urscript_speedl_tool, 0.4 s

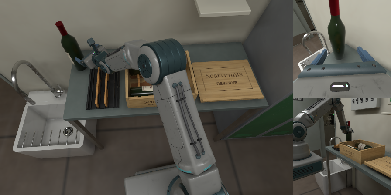R -306 655 604, -68 39 62, 65 -7 75, 100. Base. Camera 824, -1 88 47, 100 1 0

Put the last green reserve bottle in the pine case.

speedl(in_tool([-0.006, -0.040, 0.062, 0.03, 0.10, 0.14]), a=5)
rq_move(23)
set_base([0.000, 0.000, 0.000])
